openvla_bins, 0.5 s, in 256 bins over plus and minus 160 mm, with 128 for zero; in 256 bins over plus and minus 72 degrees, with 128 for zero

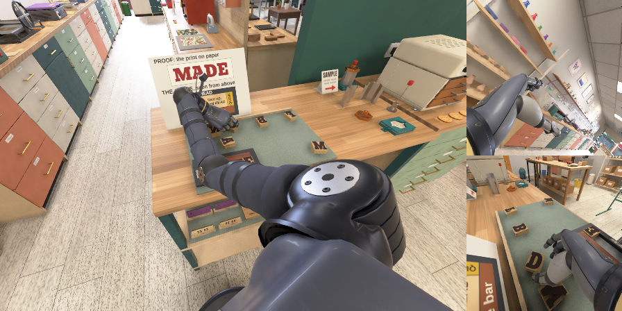R -20 -141 789, 28 20 94, 87 36 -34, 42, tips 15 8 124, 15 86 126, 6 43 74, -10 40 66, -22 39 60. L -529 118 191, -41 -75 52, 84 -9 54, 96, tips 15 12 123, 21 -106 124, 4 -106 125, -13 -107 122, -28 -104 102. Base. Head -49 47. Camera 541, 0 -68 -73

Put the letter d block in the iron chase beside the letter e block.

136 132 149 128 128 128 103 128 131 128 127 126 128 128 128 128 128 128 128 128 128 128 128 128 128 128 128 128 255 128 128 128 128 128 128 128 128 128 128 128 128 128 128 128 128 128 128 128 128
